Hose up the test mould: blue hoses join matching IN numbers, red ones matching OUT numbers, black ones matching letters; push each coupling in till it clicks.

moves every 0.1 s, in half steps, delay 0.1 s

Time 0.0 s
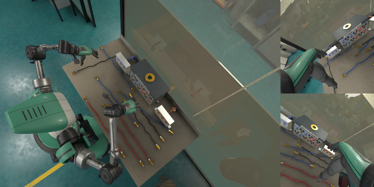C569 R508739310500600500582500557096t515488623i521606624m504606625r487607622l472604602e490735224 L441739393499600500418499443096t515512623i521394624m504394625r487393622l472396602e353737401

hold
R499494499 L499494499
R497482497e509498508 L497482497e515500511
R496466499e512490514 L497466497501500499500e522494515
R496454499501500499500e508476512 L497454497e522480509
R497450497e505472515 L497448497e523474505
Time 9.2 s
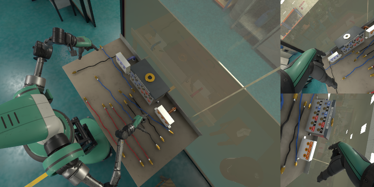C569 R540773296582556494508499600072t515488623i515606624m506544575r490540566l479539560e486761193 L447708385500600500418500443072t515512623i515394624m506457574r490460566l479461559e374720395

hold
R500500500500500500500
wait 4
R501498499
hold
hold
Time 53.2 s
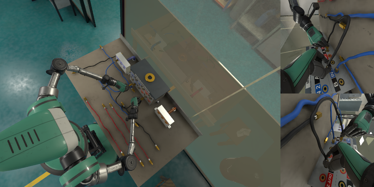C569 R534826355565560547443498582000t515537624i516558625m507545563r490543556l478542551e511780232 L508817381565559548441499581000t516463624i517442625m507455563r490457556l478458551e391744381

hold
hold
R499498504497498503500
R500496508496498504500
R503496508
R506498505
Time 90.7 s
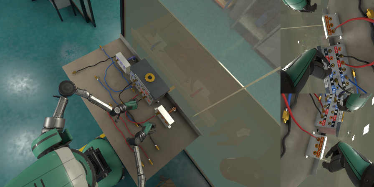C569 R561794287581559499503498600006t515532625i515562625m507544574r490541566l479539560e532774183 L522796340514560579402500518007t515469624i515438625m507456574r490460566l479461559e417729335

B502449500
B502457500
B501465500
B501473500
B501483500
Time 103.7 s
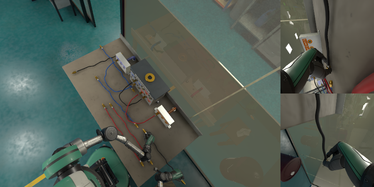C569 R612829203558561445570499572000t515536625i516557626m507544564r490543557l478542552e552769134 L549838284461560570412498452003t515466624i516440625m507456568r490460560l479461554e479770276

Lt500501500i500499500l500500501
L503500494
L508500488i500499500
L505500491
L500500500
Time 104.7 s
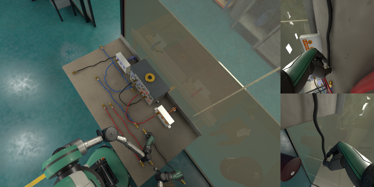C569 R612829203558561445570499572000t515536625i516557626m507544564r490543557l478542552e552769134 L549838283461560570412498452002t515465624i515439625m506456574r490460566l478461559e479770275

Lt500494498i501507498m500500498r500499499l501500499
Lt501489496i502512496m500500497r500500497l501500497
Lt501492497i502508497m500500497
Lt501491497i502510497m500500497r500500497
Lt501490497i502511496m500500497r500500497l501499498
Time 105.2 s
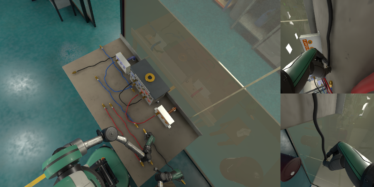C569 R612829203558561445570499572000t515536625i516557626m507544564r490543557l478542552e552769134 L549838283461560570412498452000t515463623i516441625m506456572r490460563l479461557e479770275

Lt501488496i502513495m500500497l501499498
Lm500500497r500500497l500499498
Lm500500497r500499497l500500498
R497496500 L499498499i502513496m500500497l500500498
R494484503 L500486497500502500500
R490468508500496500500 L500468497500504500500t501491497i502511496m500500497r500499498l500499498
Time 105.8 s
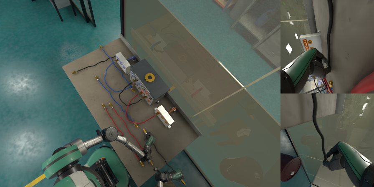C569 R612829203558561445570499572000t515536625i516557626m507544564r490543557l478542552e552769134 L549838283461560570412498452000t515462623i516441625m506456566r490459559l479460553e479770275

R475448515500488500500 L494442495500512500500t500495499i501506498e492464539
R459434525500480500500 L485424492500520500500t500496499i500505498r500499499l500499499e481450556
R448432531500476500500 L478420494500524500500t500495499r500499500
R442438534500472500500t500511496i501489496 L474424496500528500500t500493498i501508498
R441446535500470500500t501513496i502487496 L474430496500530500500t501492497i502509497r500499499
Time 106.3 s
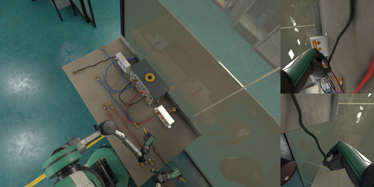C569 R604816208565560453559499580000t515536625i516557626m507544564r490543557l478542552e553764129 L547823282471560575406499465000t515463624i516441625m506456564r490458557l478459551e475761286

R442450534500470500500t501514495i502486495m500501499r500500499l500500499e503478484 L474436496501532501500t501490497i502511497m500499499
R442454534500468500500t501515495i503485494 L473440497501532501500t501489496i502512496
R442456534500468500500t501517495i502484494 L472444499500532500500t501487496i502513496e453452543
R441458533500470500500t500512496i501488496r500501499 L473446500500530500500i502513495
R444462532500470500500t500509497i501491497 L473448500499530501500
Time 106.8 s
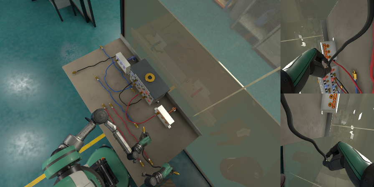C569 R589802218576560474533498594000t516537625i516557626m507545563r490542557l478542551e553759125 L541806281495559580400499495000t516463624i516442625m506455563r490457556l478459551e463748300

R455470526499476501500m500499501r500500501l501500501 L479458500499524501500
R470478518499482501500 L484470499500518500500
R485490511 L493486499
R496496502
hold
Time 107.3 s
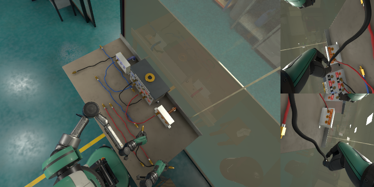C569 R578795225579560489514499599000t515536625i516557626m507544564r490543557l479542552e553757124 L536796281511560580401499514000t516462624i516441625m506455563r490457556l478459551e452742307

L500498500
R500500500
hold
B500504500
L500500500 B499511500
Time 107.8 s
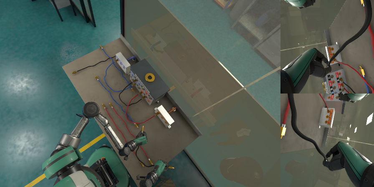C569 R578795225579560489514499599000t515536625i516557626m507544564r490543557l479542552e553757124 L536796281511560580401499514000t516462624i516441625m506455563r490457556l478459551e452742307

B499518500
L495500506500500500500 B499526500
B498533500
B497539500
B497545501
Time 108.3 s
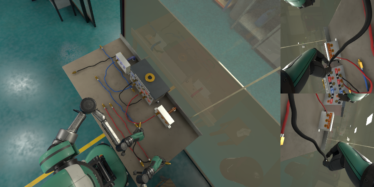C569 R571795233579560489514499599000t515536625i516557626m507544564r490543557l479542552e546757132 L530796290510559580401498514000t516462624i516441625m506455563r490457556l478459551e445742316

B498550501
B497553500
B497556500
B497558501
B497559501
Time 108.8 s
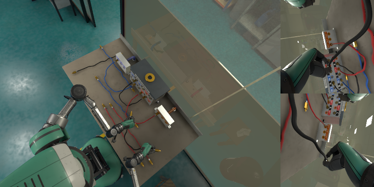C569 R554795255579560489514499599000t515536625i516557626m507544564r490543557l479542552e529757154 L512796311510559580401498514000t516462624i516441625m506455563r490457556l478459551e428742337

B497559500
B497559500
B497557501
B497553501
B497549500
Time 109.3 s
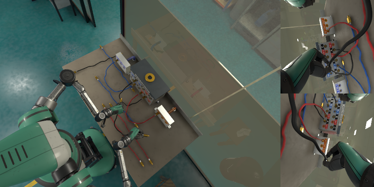C569 R534795281579560489514499599000t515536625i516557626m507544564r490543557l479542552e509757179 L492796337510559580401499514000t516462624i516441625m506455563r490457556l478459551e407742362

B497545500
B498539500
B498532500
B498526500
B499519501
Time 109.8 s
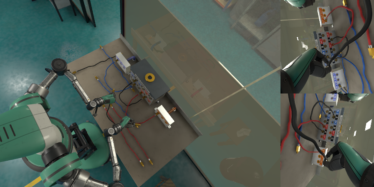C569 R520795298579560489514499599000t515536625i516557626m507544564r490543557l479542552e495757197 L478796354510559580401499514000t516462624i516441625m506455563r490457556l478459551e393742380

B500511501
hold
hold
hold
hold
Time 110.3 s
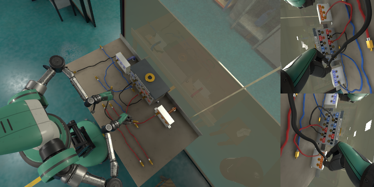C569 R516795303579560490514499599000t515536625i516557626m507544564r490543557l479542552e492757202 L473796359510559580401499514000t516462624i516441625m506455563r490457556l478459551e389742384

hold
R491500513500494500500 L497502506500506500500
R487504523500486500500 L499504510500514500500
R478508539500476500500 L498508517500524500500
R470510554500468500500 L497510521500532500500
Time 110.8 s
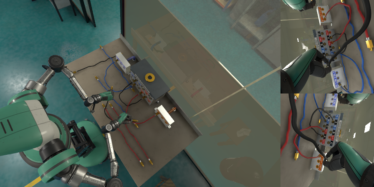C569 R514796306580560494509499600000t515536625i516557626m507544564r490543557l479542552e492758202 L474797360514559579402498518000t516462624i516441625m506455563r490457556l478459551e387742385

R466512561500466500500 L495510523500536500500
R466510564500464500500t500510497i501490497m499500501 L496510526499538499500
R466508564500464500500t501512496i502488496m499500500 L497508527499538499500
R469504564503464500500t501513496i502487496r500500499l500500499e508496529 L498506526500536500500
R473502562503464500500t501515496i503485495m500501498 L500502527500536500500
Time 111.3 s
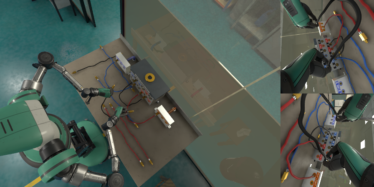C569 R506799323578560518478500597000t515536625i516557626m506544565r490543557l479542552e493760209 L474800366539559570413499549000t516462624i516441625m506455563r490457556l478459551e369740390

R475500564500464500500t501516495i503484494 L501502528499538501500e456480501
R481502572500464500500t501518494i503483493 L510506533499538501500e473480500
R492506577500464500500r500501499 L520516543499536499500e499486499
R515516570500474500500 L539534549499526499500
R537524563501484501500 L555552553500516500500
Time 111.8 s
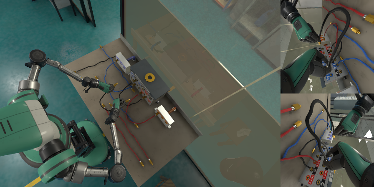C569 R500800342568560543447499585000t516537625i517557626m506545563r490543556l478542551e496757220 L477802374560559553434499575000t516462624i516441625m506455563r490457556l478459551e360736390

R552530553 L565564551500508500500
R557528544 L566564549
R556530540500500500500 L563564547
R554528538 L560562544
R544524532 L553552537
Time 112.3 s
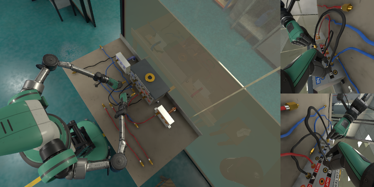C569 R513807357564560548441499581000t516537625i517557626m506545563r490543556l478542551e497755235 L494818388564559548440499580000t516462624i516441625m506455563r490457556l478459551e377746388

R534518522 L540538528
R520510513 L522522515
R509502505t500513496i501487496 L509510505
Rt500509497i501490497
Rm500499501r500499501l500500501
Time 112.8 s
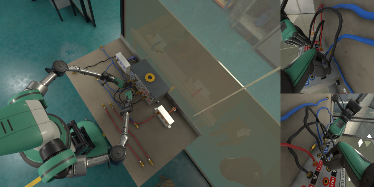C569 R521812363564560548441498581000t516537625i516558626m506545563r490543556l478542551e496752243 L503828394564559548440499580000t516462624i516441625m506455563r490457556l478459551e387754383

L500498500
Rm500500502
hold
hold
hold
L507498498500502500500
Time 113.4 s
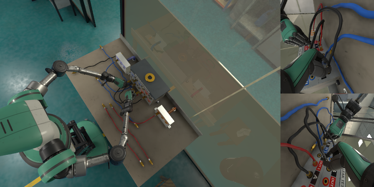C569 R521812363564560548441498581000t515536625i516558626m506545565r490542557l478542552e496752243 L503828394564559548440499580000t516462624i516441625m506455563r490457556l478459551e387754383

L515498498
L516498501
L509498505
L503498506
L500500506
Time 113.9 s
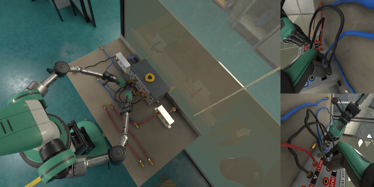C569 R521812363564560548441498581000t515536625i516558626m506545565r490542557l478542552e496752243 L506827395565559548441499581000t516462624i516441625m506455563r490457556l478459551e390754382

L500500506
L503500506
L506500505
L509498508
L510496509
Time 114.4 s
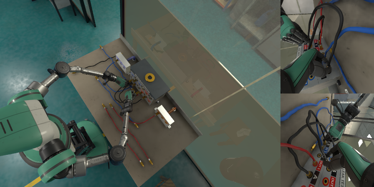C569 R521812363564560548441498581000t515536625i516558626m506545565r490542557l478542552e496752243 L507828396565559548441499581000t516462624i516441625m506455563r490457556l478459551e392754381

L512496514
L514498523
L514500529
L517496537
L519496542
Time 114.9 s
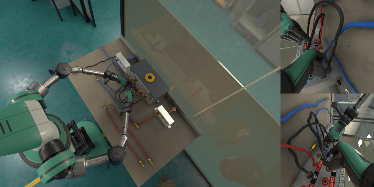C569 R521811362564559548441498581000t515536625i516558626m506545565r490542557l478542552e496752243 L508828397565560547442500581000t516462624i517442625m506455563r490457556l478459551e395755379

L517498537
hold
L510498525
L503498511
L498500496
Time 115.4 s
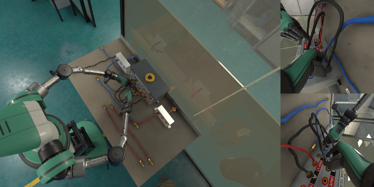C569 R521811362564559548441498581000t515536625i516558626m506545565r490542557l478542552e496752243 L509828398565560546443500582000t517461624i517441625m506455563r490457556l478459551e396755378

L494500486
L492498488
L494498489
hold
hold
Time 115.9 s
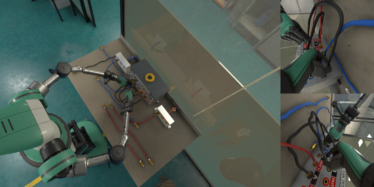C569 R522812363564560548441498581000t515536625i516558626m506545565r490542557l478542552e496752243 L509828398565559548441499580000t515462624i516441625m506455563r490457556l478459551e393755380

L494498492500502500500
L493496493t501491497i501509497m500500502r500500502l500500501
R499492499 L491490492t501499499i500502499m500501506r500501504l501502505
R499488499 L488476489t500505500i499497500m500503508r500501506
R497482497 L482448484t501506500i499496500m500501508r500501504l501502506
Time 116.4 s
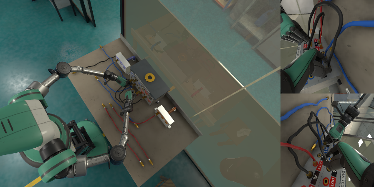C569 R522812363564560548441498581000t515536625i516558626m506545565r490542557l478542552e496752243 L508827397565559548441499581000t514463624i516441625m506455564r490458557l478459552e393754381

R497480497 L479426481i499496501
R499484499 L476418481m500499503r500500502l500500503
R501488501 L476420481t500501500m500500502
R501490501 L476418481t500499500r500500502
R501490501 L478422483r500500502
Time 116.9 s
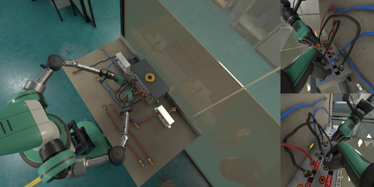C569 R521807363564560548441498581000t515536625i516558626m506545565r490542557l478542552e496749243 L503809392565559548441499581007t515469624i515437626m507456573r490459563l479461559e384738386

R510498504500502500500 L488446492497500500500
R519502509 L500474500r500501501
R516504509500502500500 L504494504
R510502507 Lr500501501
hold
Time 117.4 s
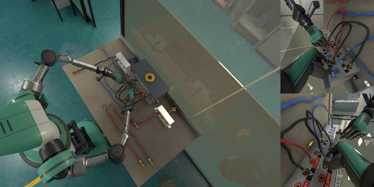C569 R524807364565560547442498582000t515536625i516558626m506545565r490542557l478542552e496747245 L500797391565559547441500581006t515468624i515437626m507457574r490460565l479461560e381727386

hold
hold
L500500500
hold
hold
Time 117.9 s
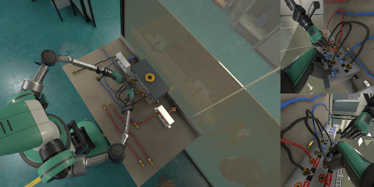C569 R525807364565560547442498582000t515536625i516558626m506545565r490542557l478542552e496747246 L500797391565560547441500581006t515468624i515437626m507457574r490460566l479461560e382728386

hold
hold
R503498506500502500500
R508498512500506500500
R509500511
R507500507
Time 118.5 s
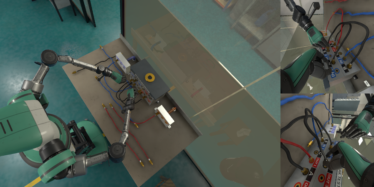C569 R526807366566560546444498583000t515536625i516558626m506545565r490542557l478542552e495748247 L500797391565559547441500581006t515468624i515437626m507457574r490460566l479461560e382728386

R507498504
R508500500
R507500498
R506500500
R507498504
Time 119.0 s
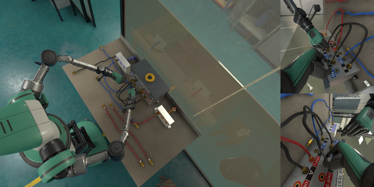C569 R528808366566560545444498583000t515536625i516558626m506545565r490542557l478542552e495747249 L500797391565560547441500581006t515468624i515437626m507457574r490460566l479461560e382728386

R509498508
R513498509500500500500t500511497i501489496
R519498509t500512496i501487495m500500499
R524498509t500514496i502486495r500501499l501500499
R531498507t501515495i503485495m500500498
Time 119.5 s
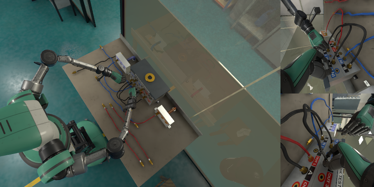C569 R529808368565560546444498583000t516536625i516557626m506545565r490542557l478542552e494742254 L500797391565559547441500581006t515468624i515437626m507457574r490460566l479461560e382728386

R540494507t500517494i503484494l500500499
R546492509i502483494e481474536
R539498508t499517494
hold
R526498502
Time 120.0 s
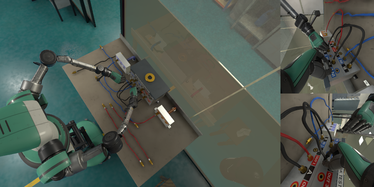C569 R531808369564561546443498582000t518536625i518556626m506545563r490543556l478542551e490735261 L499797390565559547441500581006t515468624i515437626m507457574r490460566l479461560e381728386

R513500498
R500502497
R491502495
R491500495
hold
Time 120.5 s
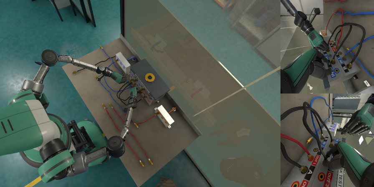C569 R530808368566560545444498583000t516536625i517557626m506545563r490543556l478542551e494742254 L501797391565560547441500581006t515468624i515437626m507457574r490460566l479461560e382728386

hold
hold
Rt501512496i502488495m500500502r500499502l501499501
R494498495t500502498i500498498m500499504r500496504l501499503
Rt500496499i499504499m500497508r500498508l501498507
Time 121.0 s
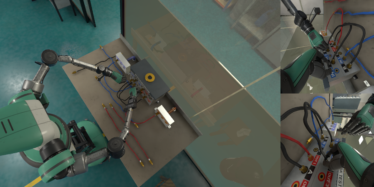C569 R530808368566560545444498583000t515536625i516557626m506545563r490543557l478541551e494743253 L500797391565560547441500581006t515468624i515437626m507457574r490460566l479461560e382728386

Rt501495499i499505499m500499508r500499507l500499505
Rt501495500i499505500m500500506
R499498499t500497500i499503500m500501503r500500502l500500502
R499490499t500499500i499500500m500500502
R493478493i500499500r500500501 L500500500
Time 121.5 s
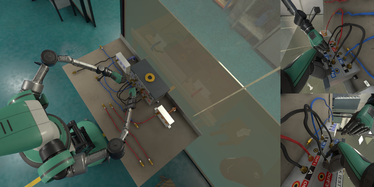C569 R529807367566560545444498583007t515531624i515563625m506543573r490540565l478540557e494743252 L500797391565559547441500581006t515468624i515437626m507457574r490460566l479461560e381728386

R475464471499506501500l500500501e516510450 L493498496500494500500
R464456448499514501500e519528420 L484498491500486500500
R474460430501524499500e514540416 L471496484500476500500
R488476424501532499500 L461496481500466500500
R495488425500536500500 L457498482500462500500
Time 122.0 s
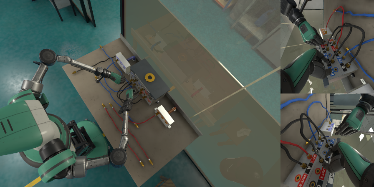C569 R523799358570560539453499588007t515531624i515562625m506543574r490540566l478539559e498748237 L497797390560560553433500575006t515468624i515437626m507457574r490460566l479461560e378727387

R497490429500538500500 L460496485501462499500
R497492429500538500500 L458498484500462500500
R498494428500538500500 L460498482500462500500
R498496428500536500500 L460498482500464500500
R498498431500536500500 L461496483500464500500
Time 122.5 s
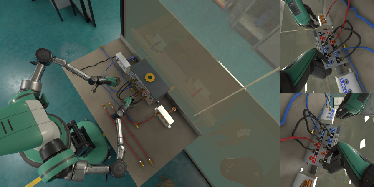C569 R523796339578560516481498598007t515531624i515562625m506543574r490540566l478539559e497754224 L485796386540560569413500550006t515468624i515437626m507457574r490460566l479461560e373729388

R499498445499528499500 L470498489501470501500
R501500463499520499500 L480498492501480501500
R501502482 L490500496500490500500
R498502496499504501500
hold
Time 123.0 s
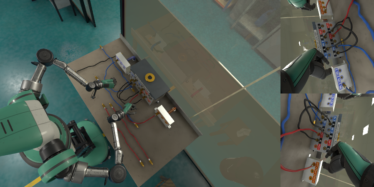C569 R523795323580560496507497600007t515531624i515562625m506543574r490540566l478539559e496755218 L476796383521560578403500526006t515468624i515437626m507457574r490460566l479461560e374730388

hold
B500499500
B500493500
B500483500
B500471500
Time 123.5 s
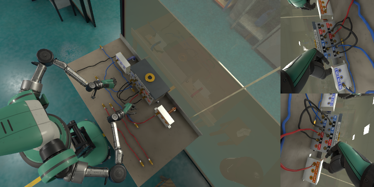C569 R523795323580560495507498600007t515531624i515562625m506543574r490540566l478539559e497755218 L477796383521560577403500526006t515468624i515437626m507457574r490460566l479461560e375730387

B500460500
B501452501
B501448501
B500447500
R499500501 B500449500
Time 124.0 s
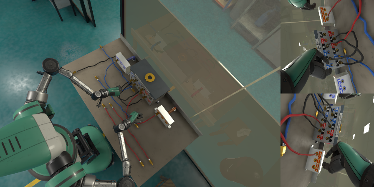C569 R536795305580560496507498600007t515531624i515562625m506543574r490540566l478539559e510755201 L490796365521559578403500526006t515468624i515437626m507457574r490460566l479461560e388730370

B500454501
B500461501
B500471500
L496500504 B501482500
hold
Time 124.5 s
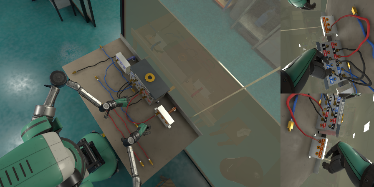C569 R550795286580560496507498600007t515531624i515562625m506543574r490540566l478539559e524755182 L504796346520559578403500525006t515468624i515437626m507457574r490460566l479461560e402730351

hold
hold
hold
hold
hold
